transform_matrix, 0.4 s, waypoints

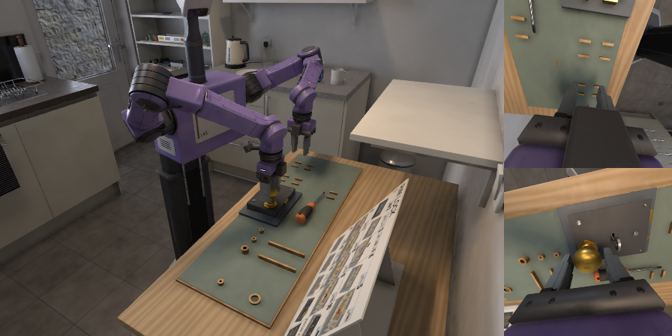R 443 -67 98, 0 0 -100, -21 98 0, 58. L 364 203 117, 0 0 -100, -99 -14 0, 37. Base. Camera 984 -720 679, -59 63 -50, 74 67 -3
right matrix: -0.977 -0.212 -0.002 0.443 -0.212 0.977 0.001 -0.067 0.002 0.002 -1.000 0.098; gripper: 0.058
left matrix: 0.144 -0.990 0.002 0.364 -0.990 -0.144 -0.001 0.203 0.001 -0.002 -1.000 0.117; gripper: 0.037
base: 0.000 0.000 0.000

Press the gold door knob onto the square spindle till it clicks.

right matrix: -0.979 -0.205 0.000 0.444 -0.205 0.979 -0.003 -0.070 0.001 -0.002 -1.000 0.118
left matrix: 0.145 -0.989 -0.002 0.364 -0.989 -0.145 0.003 0.203 -0.004 0.002 -1.000 0.117
